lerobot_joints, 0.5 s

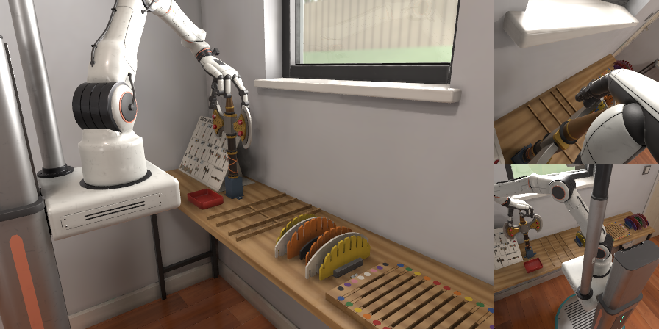R joints -43 31 78 -67 105 87, 576 310 371, 0 0 -100, 35 -94 0, 136, tips 21 -16 175, 34 149 177, 9 149 178, -14 57 94, -30 55 85. Torso joints 584. Base. Camera -131 -900 555, 52 80 -29, 83 -55 -4
{"j1.pos": -43.5, "j2.pos": 31.4, "j3.pos": 78.4, "j4.pos": -66.8, "j5.pos": 105.1, "j6.pos": 86.8, "grip.pos": 100, "thumb_x.pos": 21.2, "thumb_y.pos": -15.6, "thumb_z.pos": 174.8, "index_x.pos": 33.6, "index_y.pos": 148.5, "index_z.pos": 177.0, "middle_x.pos": 9.4, "middle_y.pos": 148.7, "middle_z.pos": 178.1, "ring_x.pos": -14.1, "ring_y.pos": 57.1, "ring_z.pos": 94.0, "little_x.pos": -30.0, "little_y.pos": 55.1, "little_z.pos": 84.6, "t1.pos": 584.5, "forward.pos": 0.0, "left.pos": 0.0, "turn_left.pos": 0.0}

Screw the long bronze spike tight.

{"j1.pos": -42.9, "j2.pos": 28.1, "j3.pos": 83.2, "j4.pos": -65.9, "j5.pos": 98.3, "j6.pos": 85.7, "grip.pos": 100, "thumb_x.pos": 21.4, "thumb_y.pos": -15.1, "thumb_z.pos": 175.3, "index_x.pos": 33.5, "index_y.pos": 148.9, "index_z.pos": 177.3, "middle_x.pos": 9.3, "middle_y.pos": 148.9, "middle_z.pos": 178.1, "ring_x.pos": -14.2, "ring_y.pos": 57.7, "ring_z.pos": 93.3, "little_x.pos": -29.5, "little_y.pos": 55.0, "little_z.pos": 84.7, "t1.pos": 584.5, "forward.pos": 0.0, "left.pos": 0.1, "turn_left.pos": 0.0}
